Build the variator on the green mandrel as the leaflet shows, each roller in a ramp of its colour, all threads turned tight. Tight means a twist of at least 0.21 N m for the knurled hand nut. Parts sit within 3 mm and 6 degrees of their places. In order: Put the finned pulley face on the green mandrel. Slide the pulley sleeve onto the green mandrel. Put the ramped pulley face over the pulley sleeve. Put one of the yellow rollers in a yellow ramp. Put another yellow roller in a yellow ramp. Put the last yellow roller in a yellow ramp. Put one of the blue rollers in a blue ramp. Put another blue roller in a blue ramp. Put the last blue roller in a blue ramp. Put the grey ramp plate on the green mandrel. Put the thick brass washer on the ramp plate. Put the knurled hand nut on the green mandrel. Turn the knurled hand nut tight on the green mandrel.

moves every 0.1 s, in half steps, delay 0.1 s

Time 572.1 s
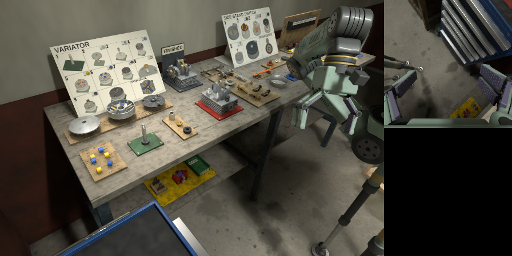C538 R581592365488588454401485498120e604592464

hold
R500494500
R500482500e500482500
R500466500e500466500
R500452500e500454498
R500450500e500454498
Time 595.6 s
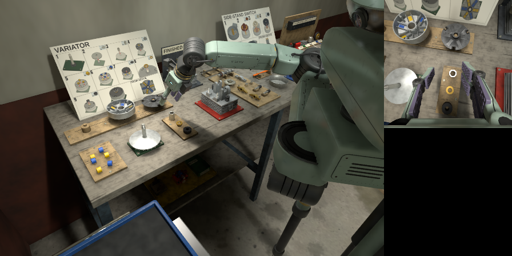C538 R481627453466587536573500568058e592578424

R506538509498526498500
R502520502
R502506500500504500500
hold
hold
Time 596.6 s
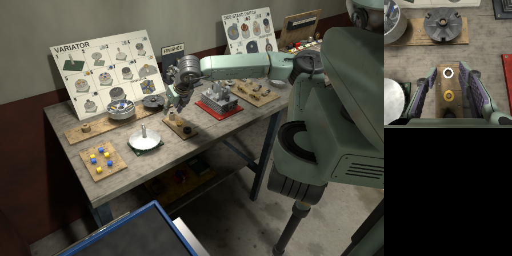C538 R482641454471587539581500559040e590582426

R500526500
R500514500
hold
hold
R500502500500500500475
hold
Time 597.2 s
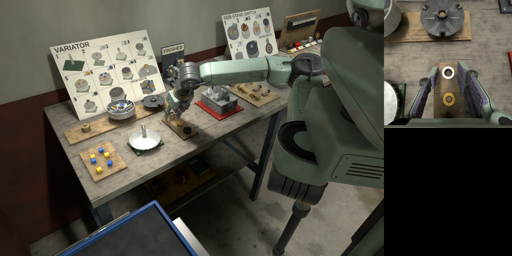C538 R482644454471587539581500559040e590583426

hold
hold
hold
hold
hold
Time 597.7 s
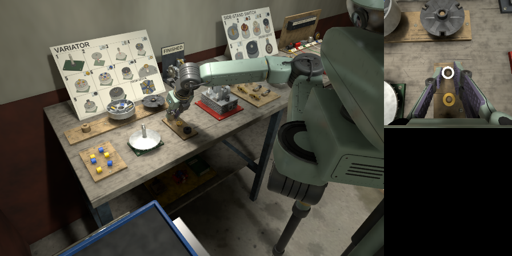C538 R482644454471587539581500559023e590583426

hold
hold
hold
R500480500
R500456498500498500500
R499428496500492500500
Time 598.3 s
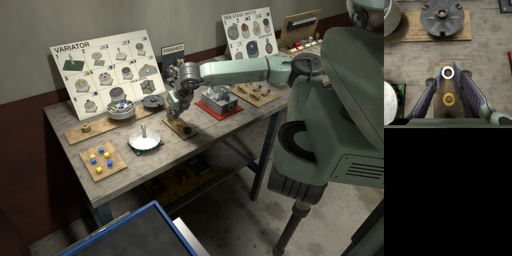C538 R482642454471587539581500559023e590582425

R494414491500488500500
R481410472500484500500
R469424449500480500500e480500506
R457448428500480498500e469508514
R451476417500482500500e459500512
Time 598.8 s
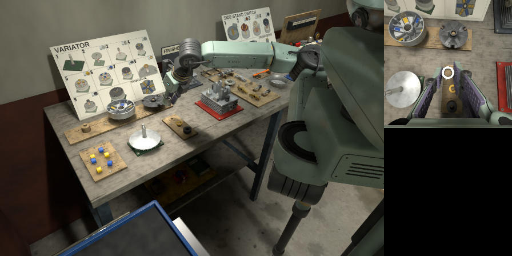C538 R477621446466587535572500569023e587578425

R447494410500484500500e453490509
R447502408500484500500
R452506415500486500500e445502511
R459506429500488500500e448520516
R470504447500490502500e458524514
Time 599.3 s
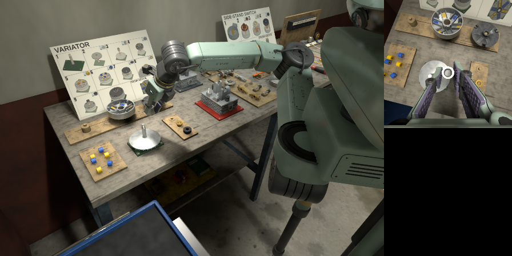C538 R464620424462587531562499578023e573577428

R477500463e470512508
R489500482498496500500e485502501
R497500493
R500500500500500500500
hold
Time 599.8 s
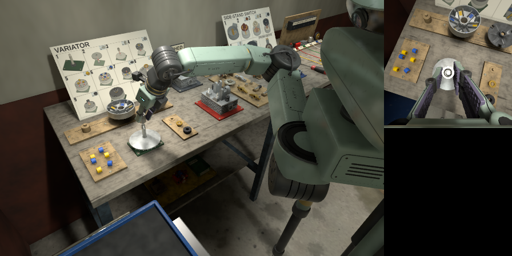C538 R460620417460587528558500581023e569579429

hold
R500512502
R502524502
R502530500
R500528500
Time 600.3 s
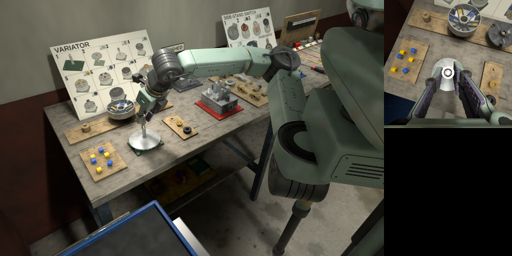C538 R460624417460587529559500581023e570580429

R500530500
R500534500
R500540500
R500540500
R500534500
